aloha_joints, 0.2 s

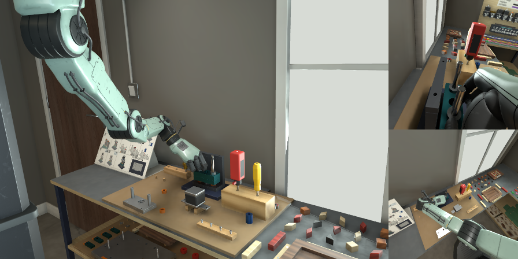R joints -33 39 42 -42 -92 142, 693 196 99, 40 -6 -91, -14 -99 0, 9, tips 23 36 128, 24 74 131, 8 54 75, -13 51 67. Torso joints 764. Base. Camera -233 -786 641, 66 71 -26, 72 -69 -6
[-0.570, 0.688, 0.733, -0.733, -1.609, 2.470, 0.08, 0.023, 0.036, 0.128, 0.024, 0.074, 0.131, 0.008, 0.054, 0.075, -0.013, 0.051, 0.067, 0.764, 0.000, 0.000, 0.000]

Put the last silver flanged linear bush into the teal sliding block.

[-0.570, 0.692, 0.714, -0.732, -1.596, 2.480, 0.00, 0.023, 0.041, 0.126, 0.025, 0.068, 0.128, 0.008, 0.054, 0.076, -0.013, 0.050, 0.068, 0.764, 0.000, 0.000, 0.000]
